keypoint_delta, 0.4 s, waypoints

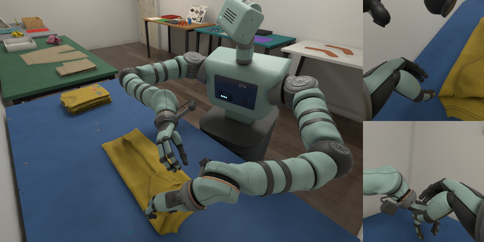R -1 357 331, 47 61 -64, -47 -44 -77, 30, tips 12 18 105, 18 60 105, 3 61 105. L -46 480 282, -17 97 19, 98 14 17, 30, tips 13 -18 104, 18 -61 105, 3 -61 105. Base. Camera 582, 0 57 82, 100 0 0

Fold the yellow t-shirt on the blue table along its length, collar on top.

R559571501478545585468591591t500501500i500500500m500500500 L500500500504501501496500499t500500500i500500501m500500500 B500500500
